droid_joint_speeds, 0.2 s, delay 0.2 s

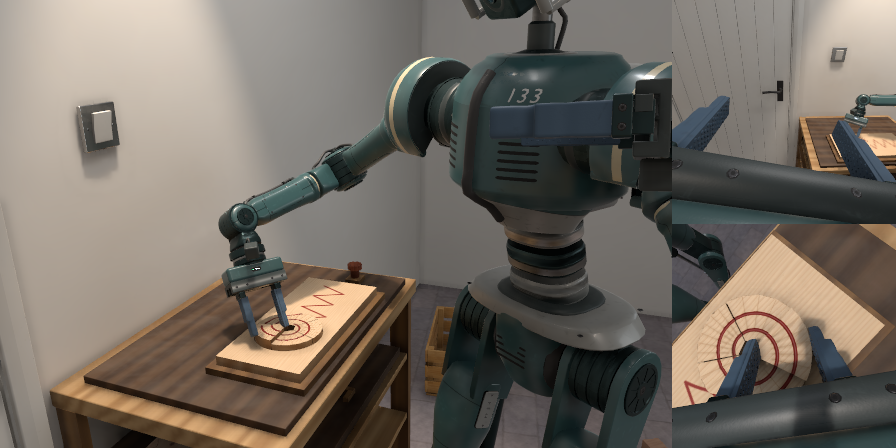R joints 1 61 -16 101 90 -74 101, 356 -313 76, -1 53 -85, 100 0 -1, 52. L joints 30 35 37 119 -74 94 -30, 388 306 519, 55 -84 -7, -83 -52 -21, 110. Torso joints 483. Base. Camera 728 614 591, -47 -83 -31, -86 50 -3

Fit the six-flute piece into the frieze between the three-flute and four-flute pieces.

[0.01, -0.04, -0.03, -0.06, -0.03, 0.02, -0.04, 0.67, 0.00, 0.00, -0.01, 0.00, 0.00, 0.00, 0.00, 0.00, 0.000, 0.000, 0.000, 0.00]
